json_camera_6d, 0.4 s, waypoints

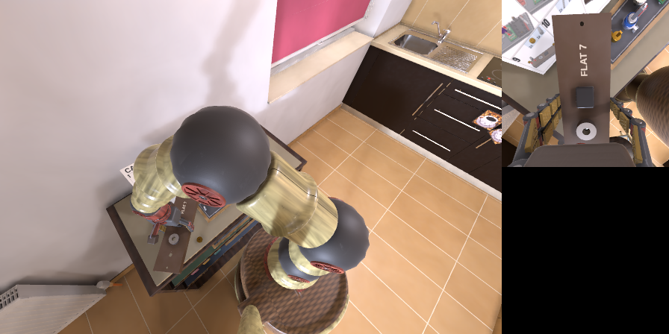R -291 245 755, -1 54 84, 100 7 -3, 93. Base. Camera 904, 0 -54 -84
{"arm": {"position": [-0.291, 0.245, 0.755], "rotation": [0.074, -0.836, 0.543, 0.997, 0.068, -0.032], "gripper": 0.093}, "base": [0.000, 0.000, 0.000]}

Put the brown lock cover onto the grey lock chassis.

{"arm": {"position": [-0.193, 0.146, 0.818], "rotation": [0.483, -0.736, 0.474, 0.876, 0.410, -0.255], "gripper": 0.084}, "base": [0.000, 0.000, 0.000]}
